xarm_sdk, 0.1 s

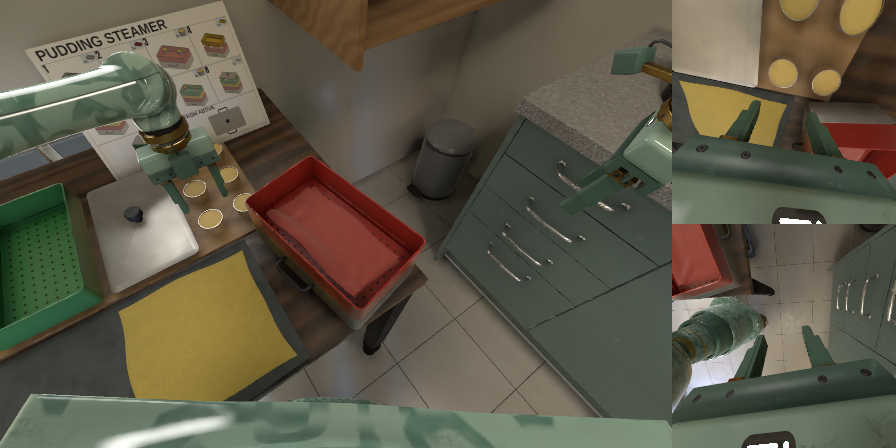R 404 -316 1040, 12 13 -99, 70 -71 -1, 50. L 484 267 900, -16 -10 -98, 56 -83 -1, 64. Base. Head 2 57. Camera 140 3 1351, 55 2 -84, 4 -100 0
right.set_servo_cartesian([404.2, -316.0, 1039.9, -179.5, -9.8, 44.6])
right.set_gripper_position(384)
left.set_servo_cartesian([484.5, 266.7, 899.5, -179.7, 10.6, 34.2])
left.set_gripper_position(492)
base.move(0.0, 0.0, 0.0)
head.move(2.1, 56.9)

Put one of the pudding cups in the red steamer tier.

right.set_servo_cartesian([404.2, -316.1, 1039.8, -179.5, -9.8, 44.6])
left.set_servo_cartesian([491.4, 279.8, 869.0, -179.7, 10.3, 34.2])
base.move(0.0, 0.1, 0.0)
